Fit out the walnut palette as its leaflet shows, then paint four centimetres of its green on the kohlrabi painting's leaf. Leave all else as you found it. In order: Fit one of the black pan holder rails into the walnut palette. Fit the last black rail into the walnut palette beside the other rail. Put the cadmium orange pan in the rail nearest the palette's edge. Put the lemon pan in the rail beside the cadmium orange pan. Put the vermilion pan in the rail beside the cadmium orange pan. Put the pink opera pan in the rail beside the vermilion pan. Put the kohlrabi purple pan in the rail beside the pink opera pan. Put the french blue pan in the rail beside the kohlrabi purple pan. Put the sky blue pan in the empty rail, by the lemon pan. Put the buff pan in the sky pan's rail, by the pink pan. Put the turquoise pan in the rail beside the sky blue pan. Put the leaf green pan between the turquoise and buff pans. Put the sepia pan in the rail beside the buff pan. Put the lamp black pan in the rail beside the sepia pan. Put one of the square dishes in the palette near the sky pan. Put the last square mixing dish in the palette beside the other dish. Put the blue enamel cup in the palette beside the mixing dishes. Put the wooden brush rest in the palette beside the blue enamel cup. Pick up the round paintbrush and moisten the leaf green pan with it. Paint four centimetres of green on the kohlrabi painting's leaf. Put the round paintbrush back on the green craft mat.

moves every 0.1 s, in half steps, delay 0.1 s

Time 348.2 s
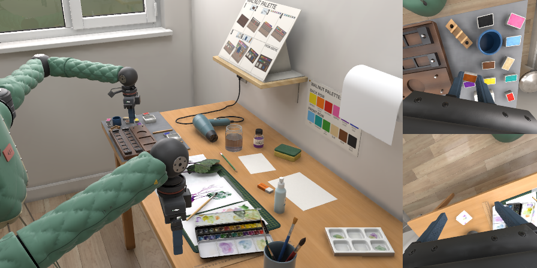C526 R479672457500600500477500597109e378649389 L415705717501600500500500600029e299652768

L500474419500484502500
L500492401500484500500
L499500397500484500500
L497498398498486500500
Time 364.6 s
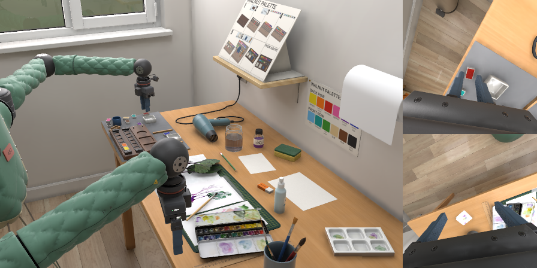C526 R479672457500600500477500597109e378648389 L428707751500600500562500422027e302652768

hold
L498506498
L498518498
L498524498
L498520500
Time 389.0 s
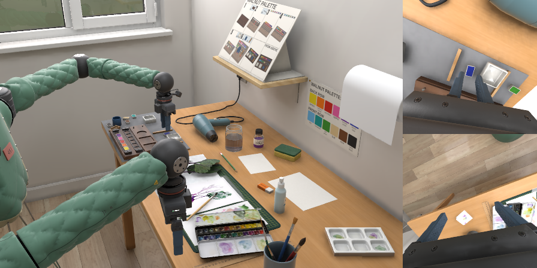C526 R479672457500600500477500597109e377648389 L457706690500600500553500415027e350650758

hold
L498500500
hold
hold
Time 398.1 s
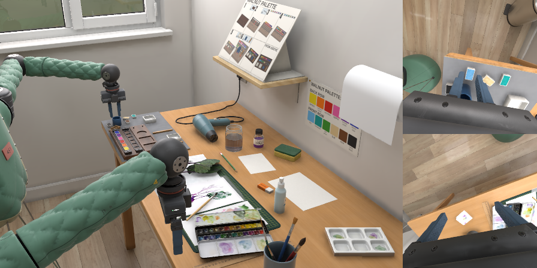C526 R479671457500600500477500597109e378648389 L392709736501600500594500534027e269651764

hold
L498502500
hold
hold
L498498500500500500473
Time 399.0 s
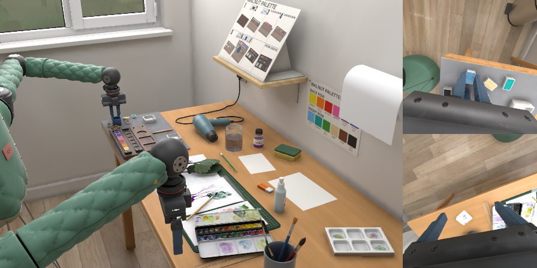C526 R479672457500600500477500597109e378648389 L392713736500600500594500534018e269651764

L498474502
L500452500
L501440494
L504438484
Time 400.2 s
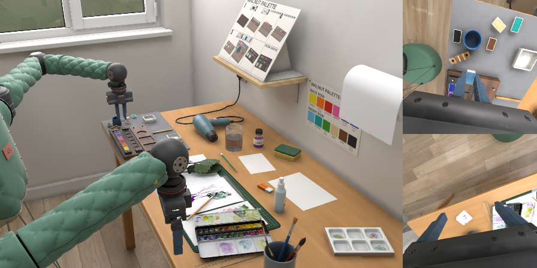C526 R479672457500600500477500597109e378648389 L407699703500600501593500536018e296649768

L540498405
L540498405
L538498408498498500500e610492482
Re508498503 L538498408e611490476
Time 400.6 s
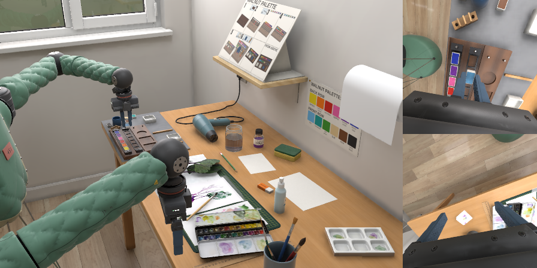C526 R479672457500600500477500597109e378648389 L416699682500600500593500536018e319649766

L540496407e615494470
R498494502 L540498407500498500500e616496466
L540502409e613500462
L537504414e603504460
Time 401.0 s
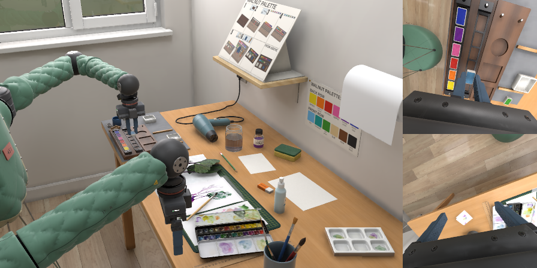C526 R479672457500600500477500597109e378648389 L425699662500600501593500538018e343647760

L525518441e571506470
L510532471
L499526494
L498514500
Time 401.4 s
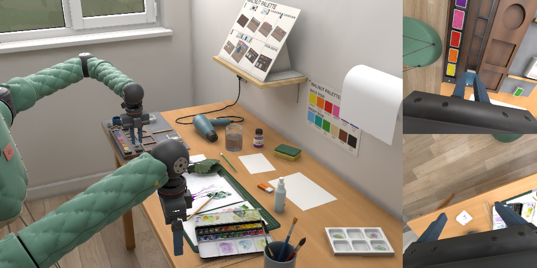C526 R479672457500600500477500597109e378648389 L430704650500600500593500538018e358648754

L498506502
hold
hold
hold
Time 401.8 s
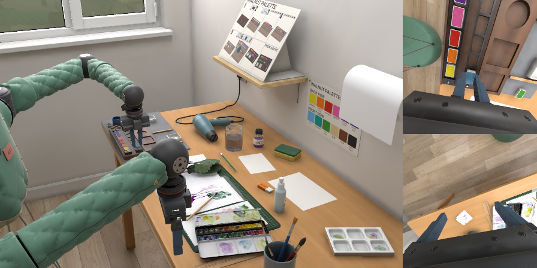C526 R479672457500600500477500597109e378648389 L430705650500600500593500538018e358649754

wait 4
L498502502
L498504502
L498504502
L498504502
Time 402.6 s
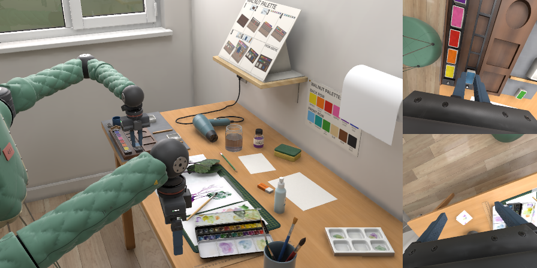C526 R479672457500600500477500597109e378648389 L430706650500600500593500538018e358649754

L498506502
L498506502
L498504502
L498504500
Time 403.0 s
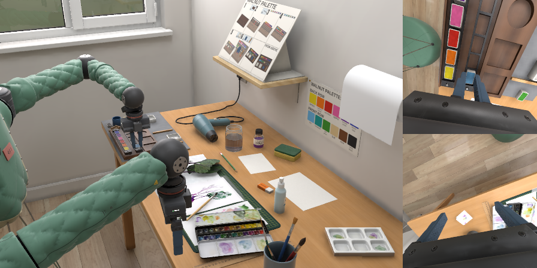C526 R479672457500600500477500597109e378648389 L430708651500600500593500538018e358650754

hold
hold
L498502502500498500500
hold
hold
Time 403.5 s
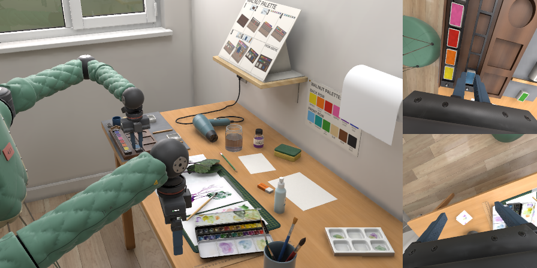C526 R479672457500600500477500597109e378648389 L430708650500600500592500538018e358650754

L498502502500500500510
L498502502500500500509
hold
hold
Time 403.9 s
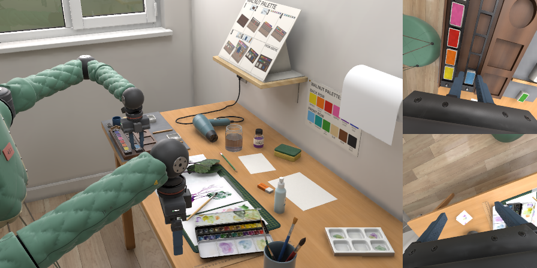C526 R479672457500600500477500597109e378648389 L430708650500600500592500539027e358651754

L496496501
L496476501500498500500
L495456509500492500500
L486456538500482500500
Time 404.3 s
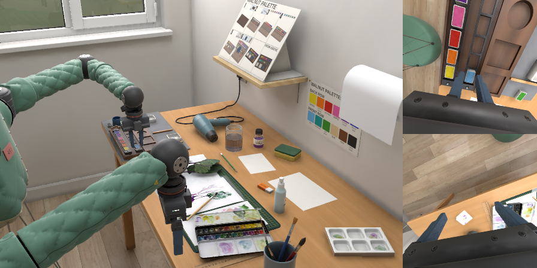C526 R479672457500600500477500597109e378648389 L430705651500600500592500540027e358650754

L477472571500472500500
L472488593498468500500e414496532
L469496601500468500500
L469498599500468500500
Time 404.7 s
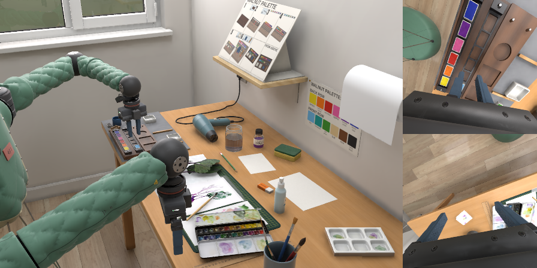C526 R479671457500600500477500597109e378648389 L425700667500600500581500558027e343648760

L471498599500468500500
L472498597500470500500
L470498597500470500500
L470498597502470500500e420500510
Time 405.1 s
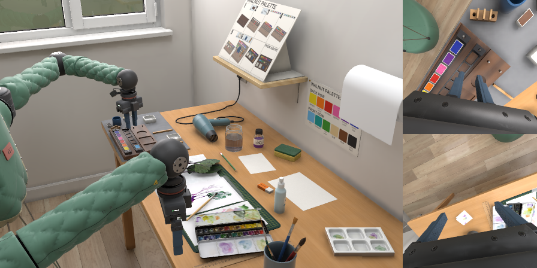C526 R479672457500600500477500597109e378648389 L419700688500600499565500576027e322649766

L469498601502468500500e422496507
L469498599500468500500
L470500597500470500500
L469500599500470500500
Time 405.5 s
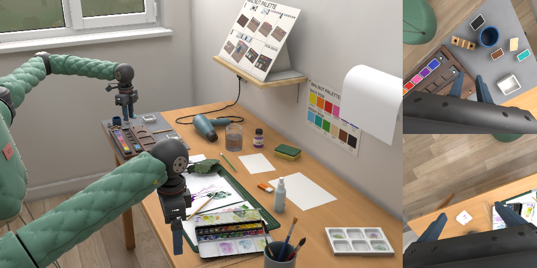C526 R479672457500600500477500597109e378648389 L412700710500600500545500589027e302649768

L469498599500468500500
L469498599502468500500
L472502593502468500500
L481520564500474500500
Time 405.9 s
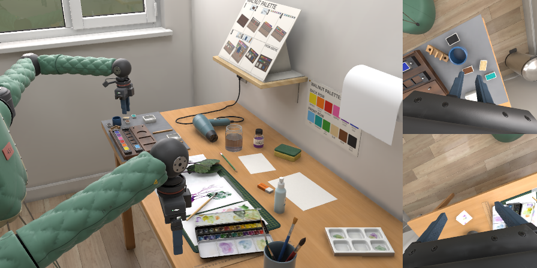C526 R479672457500600500477500597109e378648389 L406701732500600500523500597027e286651767

L489534533500480500500
L496526512
L498514502502496498500
L498504498
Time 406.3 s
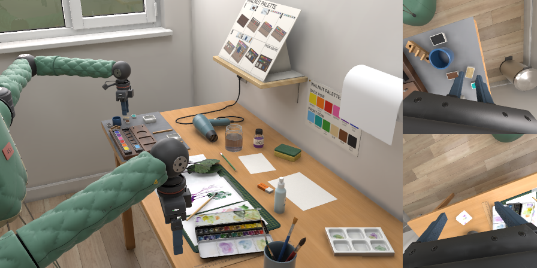C526 R479672457500600500477500597109e378648389 L404706738500600500511500599027e281651767

L498500500500500500500
hold
hold
hold
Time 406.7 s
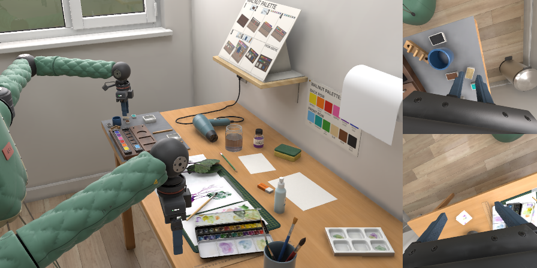C526 R479672457500600500477500597109e378648389 L404707738500600500510500599027e281651767

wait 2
L498508500
L498518500
L498524500
L498520500
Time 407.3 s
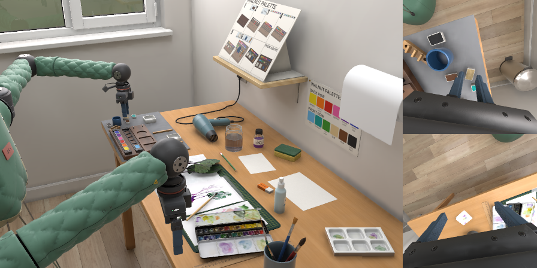C526 R479672457500600500477500597109e378648389 L404709738500600500510500599027e281652767

L498512500
hold
hold
hold
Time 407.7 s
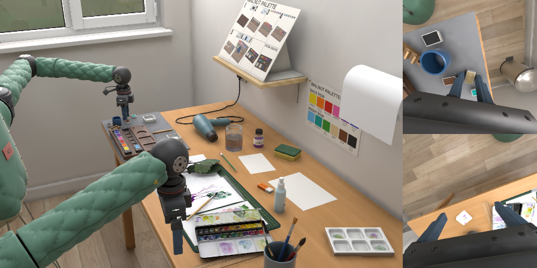C526 R479672457500600500477500597109e378648389 L404713738500600500510500599027e281652767

L498496500500500500473
hold
hold
hold
L498486500500502500500
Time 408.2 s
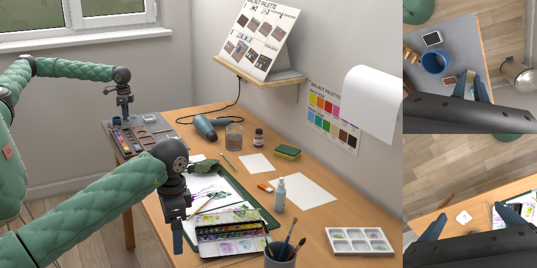C526 R479672457500600500477500597109e378648389 L404712738500600500510500599018e281652767

L498462500500506500500
L501442494500514500500
L502434484500524500500
L507448463500532500500
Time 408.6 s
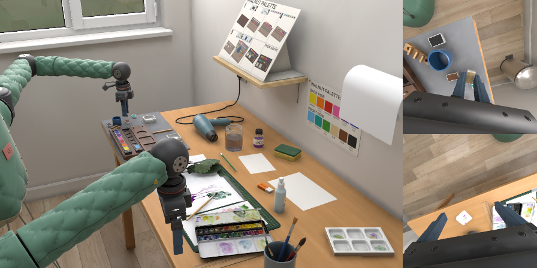C526 R479671457500600500477500597109e378648389 L404705738500600500516500599018e281651767

L516472434500536500500
Re507500505 L521492414500536500500e560492505
L521498410500536500500
L519496410500536500500
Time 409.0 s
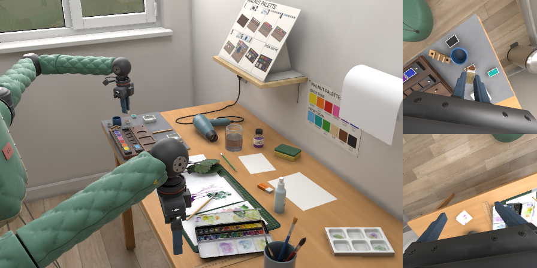C526 R479672457500600500477500597109e378648389 L408699725500600500541500591018e289650767

L519498410498534500500
L520498408498536500500
L520498408500536500500e581492496
L521498412500536500500
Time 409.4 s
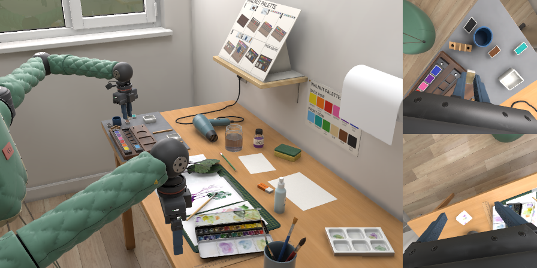C526 R479672457500600500477500597109e378648389 L412699705500600500564500577018e303650768

L521496410500536500500
L519500412498534500500
L519502414498534500500
L514512433498532500500
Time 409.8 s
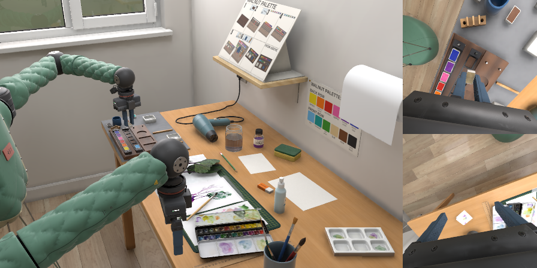C526 R479672457500600500477500597109e378648389 L417699685500600500582500557018e321648766

L508528461500528500500
L502532484500518500500e523508497
L498520498498508500500e508502497
L498508502
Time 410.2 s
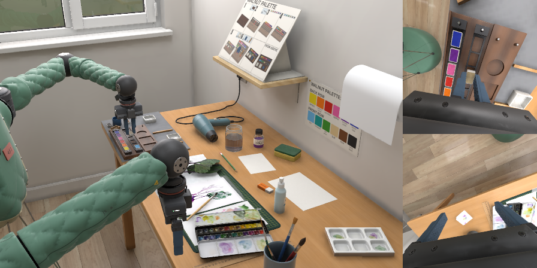C526 R479672457500600500477500597109e378647389 L420704675499600500592501539018e331650764

hold
hold
hold
L498500502
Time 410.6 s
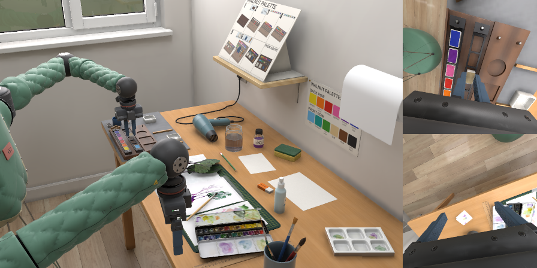C526 R479672457500600500477500597109e378648389 L420705675499600500592501538018e331650764

hold
hold
hold
L498500502500500498500
L498502502
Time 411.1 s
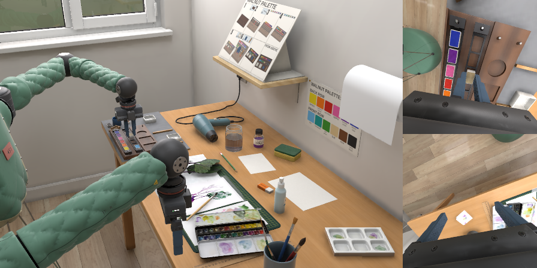C526 R479672457500600500477500597109e378648389 L420706675500600500592500538018e331650764

L496504501
L496506501
L498506502
L498506500
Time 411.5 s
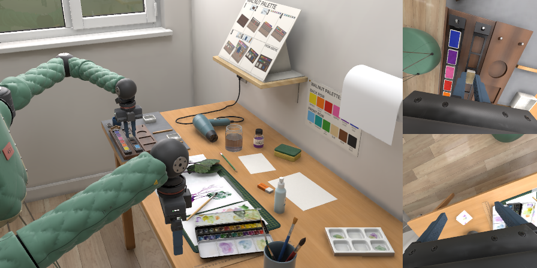C526 R479672457500600500477500597109e378648389 L420707675500600500592500538018e330650764

L498504500
L498504502
hold
hold
L498502502500500500510
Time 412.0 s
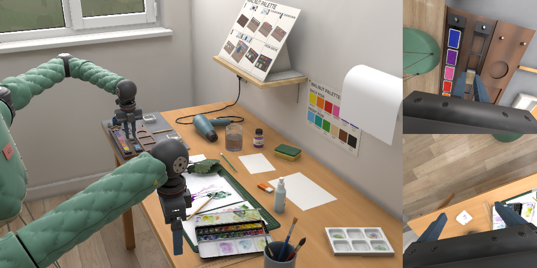C526 R479672457500600500477500597109e378648389 L420708675500600500592500538018e330651764

L498502502500500500509
hold
hold
L498486502
L497462504
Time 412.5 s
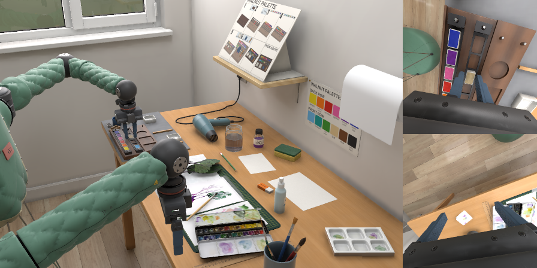C526 R479672457500600500477500597109e378648389 L420708675500600500592500538027e330651764

L496454526
L493468564
L488482593
L487492601
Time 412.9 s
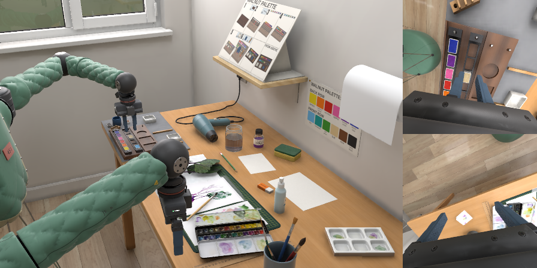C526 R479672457500600500477500597109e378648389 L419701681500600500592500538027e324649765

L487498601e434498507
L489500602
L489498602
L489498603
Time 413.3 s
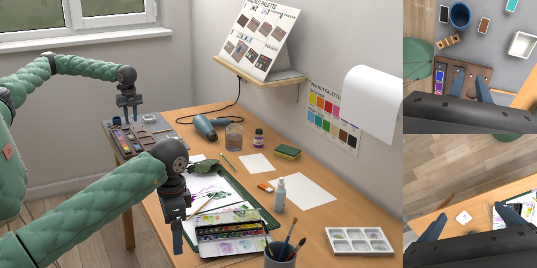C526 R479672457500600500477500597109e378648389 L417700704500600499592500538027e308649767

L487498601
L487498601
L487498601502502500500
L489500600
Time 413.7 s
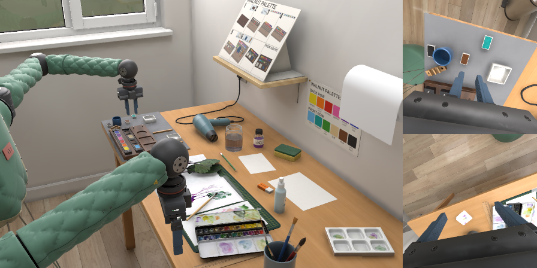C526 R479672457500600500477500597109e378648389 L415700726500600499592500538027e295651768

L490510583
L493528547
L497532522
L499518506
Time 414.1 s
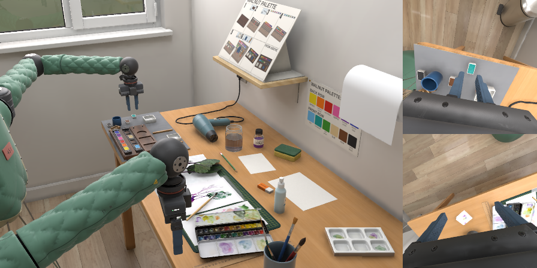C526 R479671457500600500477500597109e378648389 L413704743500600500593500538027e289651767

L498506500
L498502498
hold
hold
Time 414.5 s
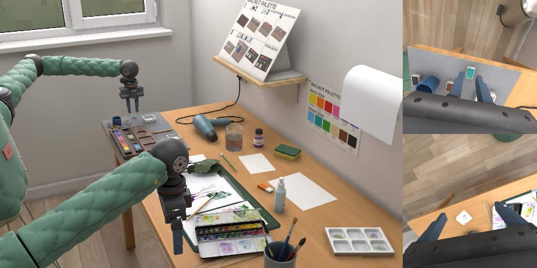C526 R479672457500600500477500597109e378648389 L413707744500600500593500538027e289652767

hold
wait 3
L500508500
L500518502
L498522502
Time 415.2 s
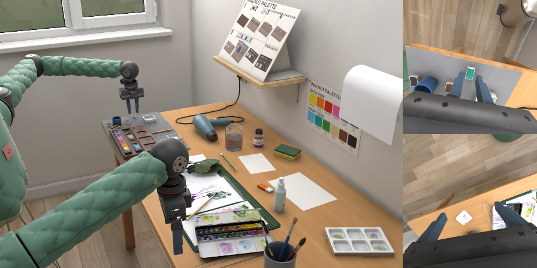C526 R479672457500600500477500597109e378648389 L413708744500600500593500538027e289652767

L498522500
L498514500
L498502500
hold
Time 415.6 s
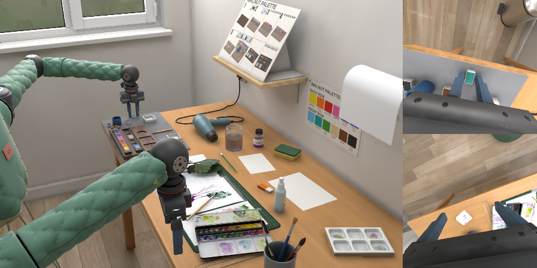C526 R479672457500600500477500597109e378648389 L413713744500600500593500538027e289653767

hold
L498498500500500500473
hold
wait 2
L498492500
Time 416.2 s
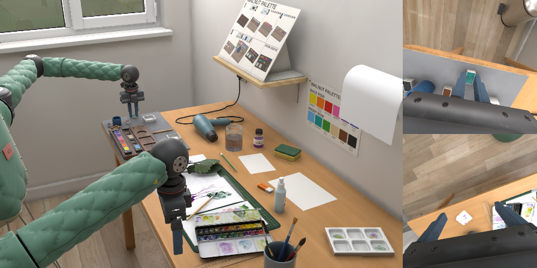C526 R479672457500600500477500597109e378648389 L413712744500600500593500538018e289653767

L498470500
L501448496
Re507500505 L503438478e516486500
L507438454
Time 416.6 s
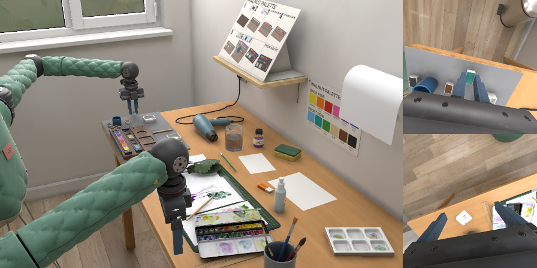C526 R479671457500600500477500597109e378648389 L413707744500600500593500538018e289652767

L508458428
L511488409
L515498399498500500500
L514500401
